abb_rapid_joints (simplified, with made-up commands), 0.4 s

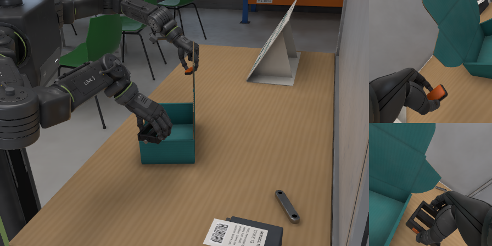R joints 81 67 -91 139 43 -78 97, 439 -204 145, 5 17 -99, 96 -30 0, 55, tips 13 4 105, 17 71 106, 3 71 105, -10 70 102, -23 69 92. L joints 83 67 -90 113 63 -43 27, 540 224 151, 14 -3 -99, -86 48 -14, 11, tips 13 -22 104, 12 -56 105, 6 -37 53, -8 -35 47, -18 -34 43. Torso joints 683. Base. Camera 541 -1119 664, -2 88 -48, 100 0 -4
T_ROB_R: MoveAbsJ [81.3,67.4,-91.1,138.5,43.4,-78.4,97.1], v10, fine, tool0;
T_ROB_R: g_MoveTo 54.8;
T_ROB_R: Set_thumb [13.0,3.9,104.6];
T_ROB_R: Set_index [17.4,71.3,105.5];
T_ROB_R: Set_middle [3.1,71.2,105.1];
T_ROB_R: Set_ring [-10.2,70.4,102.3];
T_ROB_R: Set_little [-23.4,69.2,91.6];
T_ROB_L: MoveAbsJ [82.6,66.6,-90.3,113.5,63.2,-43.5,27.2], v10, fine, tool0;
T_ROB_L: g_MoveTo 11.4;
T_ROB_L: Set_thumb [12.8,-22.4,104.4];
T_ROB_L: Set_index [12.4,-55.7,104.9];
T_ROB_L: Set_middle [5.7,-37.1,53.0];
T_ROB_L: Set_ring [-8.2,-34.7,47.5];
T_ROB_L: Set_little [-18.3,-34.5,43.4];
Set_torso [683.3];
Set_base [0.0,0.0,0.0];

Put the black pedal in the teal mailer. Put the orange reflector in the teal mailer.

T_ROB_R: MoveAbsJ [88.3,46.3,-101.6,128.6,42.8,-71.9,97.9], v300, fine, tool0;
T_ROB_R: g_MoveTo 40.2;
T_ROB_R: Set_thumb [12.3,28.1,101.7];
T_ROB_R: Set_index [17.3,57.6,104.5];
T_ROB_R: Set_middle [3.2,66.2,104.3];
T_ROB_R: Set_ring [-10.7,68.1,102.1];
T_ROB_R: Set_little [-23.0,67.1,91.5];
T_ROB_L: MoveAbsJ [86.4,82.2,-88.4,131.6,83.4,-40.0,0.2], v300, fine, tool0;
T_ROB_L: g_MoveTo 0.0;
T_ROB_L: Set_thumb [14.8,-43.0,97.4];
T_ROB_L: Set_index [15.9,-34.9,97.5];
T_ROB_L: Set_middle [5.7,-37.1,53.8];
T_ROB_L: Set_ring [-8.3,-34.4,48.0];
T_ROB_L: Set_little [-18.1,-34.5,43.4];
Set_base [0.0,0.1,0.0];
